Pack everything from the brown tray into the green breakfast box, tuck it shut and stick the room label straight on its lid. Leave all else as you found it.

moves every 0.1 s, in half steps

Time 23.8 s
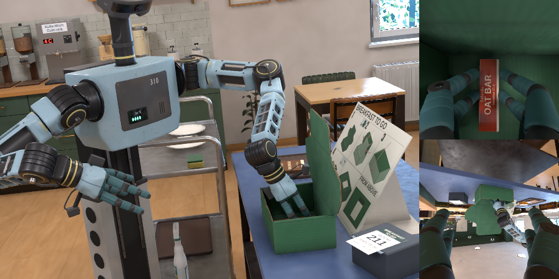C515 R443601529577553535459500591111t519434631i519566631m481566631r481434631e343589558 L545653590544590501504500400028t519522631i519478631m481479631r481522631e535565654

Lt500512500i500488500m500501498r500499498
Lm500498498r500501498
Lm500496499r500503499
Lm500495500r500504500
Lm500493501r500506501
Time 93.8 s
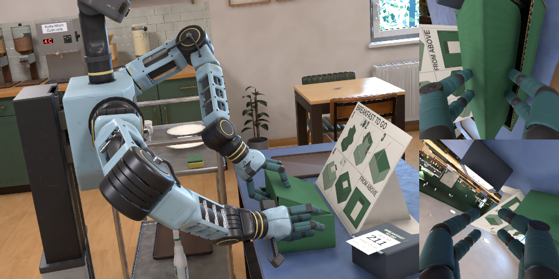C515 R541625520588524541454559566025t519479631i519520631m481520631r481479631e460565447 L528628581563578503422563497049t519534630i519469631m481469631r481532631e482533635

Lt500497500r500494499
hold
Lm500504500
Lr500495500
R498500501497500499500 Lt500499500i500503500m500503500r500496500
R505500497486494498500 L496500502500500509500t500499500i500501500m500501500r500499500
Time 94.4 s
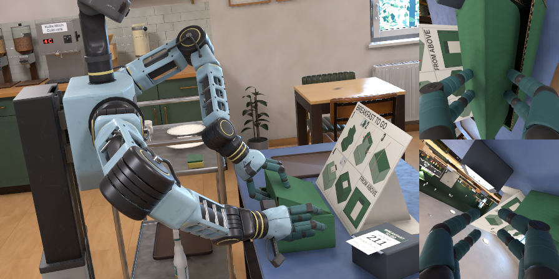C515 R542625520588524540454560565025t519479631i519520631m481520631r481479631e460565447 L528628581563578503422563497047t519532631i519469631m481470631r481532631e482533634

R514500491472488497500 L492500502498500521500t500501500i500499500m500499500r500501500
R519500489463486497500 L489500501497500528500t500504500i500497500m500497500r500503500
R520502486461484496500 L487502501498500529500t500506500i500496500m500496500r500505500
R521500488461484496500 L485506500498500529500t500513500i500487500m500487500r500513500
R522500485459484497500 L482510499498500529500t500511500i500486500m500486500
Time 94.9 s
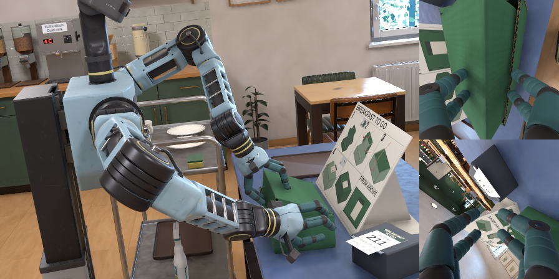C515 R546626517584534542449577539025t519479631i519520631m481520631r481479631e461561447 L525628580545589502411545497068t519542631i519458631m481459631r481541631e481533637

R520500486459486497500 L480516500498500525500t500506500i500487500m500487500r500508500
R520500486461486496500 L481522502498500521500m500492500
R520502486461484496500 L483530501m500497500
R520502486461484496500 L484534503i500501500e507516490
R521500488460484494500 L486536502m500503500e507514486
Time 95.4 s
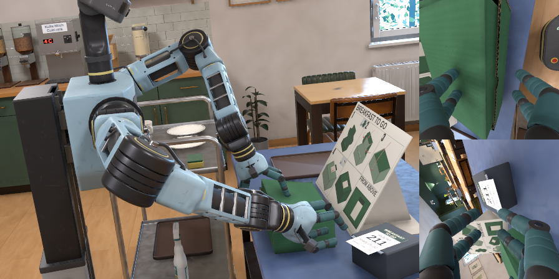C515 R552627514580545540448585507025t519479631i519520631m481520631r481479631e461560448 L522634580535594501406535496082t519546631i519448630m481447630r481545631e483536638

R521500488460484494500 L487532501i500504500m500504500
R519500489458484495500 L492526502501500502500i500506501m500506501
R518498487461486496500 L495520503i500507501m500507501
R509498491472490497500 L496512502i500507501m500507501
R503498497 L496506502i500507501m500507501
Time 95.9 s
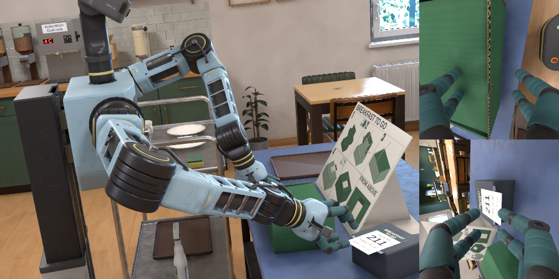C515 R556627511577553535452585479025t519479631i519520631m481520631r481479631e462563448 L521639580535594502406535497079t519546631i519451631m481451631r481545631e484539636

Li500507500
R496498502500500500500 Li500507500m500507500
Li500507500
L496496502t500506500i500500501m500501501r500506500
L499468503496500502500t500512500i500492502m500491501r500513500
R497496499500498500500 L504434505495500503500i500489501m500489501
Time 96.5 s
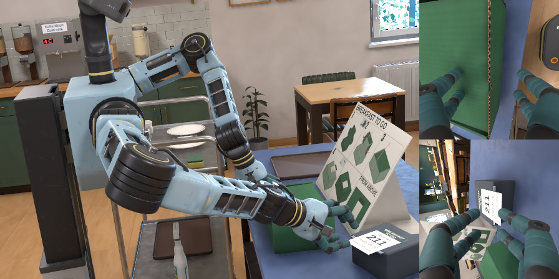C515 R556627511577553535452585478025t519479631i519520631m481520631r481479631e462563448 L521637580535594501406535496084t519551631i519451631m481452631r481550631e483538637

L525416517485500507500m500490500r500508500
L547418529476498511500i500495499
L567434540466496516500
L577450543461496516500
L581458546458496515500
